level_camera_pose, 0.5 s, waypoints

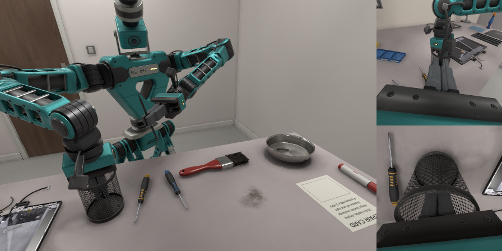R -238 325 363, -8 98 16, -90 0 -44, 7. L -124 194 492, -52 19 -84, -84 7 53, 5. Camera 369, -3 41 91, 100 7 0
R441581341492598516410500456007 L469549373448519416416507553005

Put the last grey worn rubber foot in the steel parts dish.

R442565338492598516410500456008 L493556371461563433433530567005
